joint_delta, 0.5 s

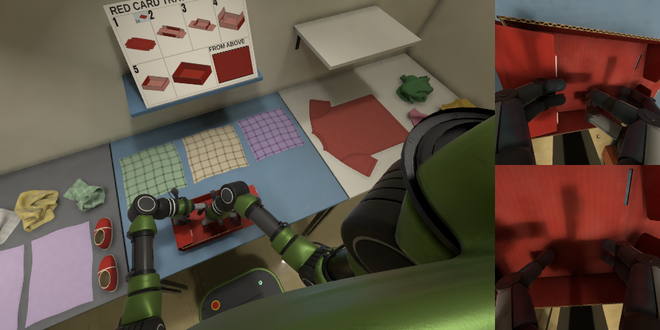R joints -19 -8 92 39 -71 103, 388 -45 18, 0 -1 -100, -5 -100 0, 70, tips 0 -44 144, 12 43 145, -12 43 145. L joints -9 -2 88 54 -83 91, 436 40 57, -1 -24 -97, -5 -97 24, 30, tips 0 24 129, 12 -23 130, -12 -23 130. Torso joints 750. Base. Camera 90 -27 940, 46 -21 -86, -41 -91 0

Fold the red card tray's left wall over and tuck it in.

R503501485508508488502i500499501m500503501 L503502491504502492503t500500500i500498501m500498501 T499
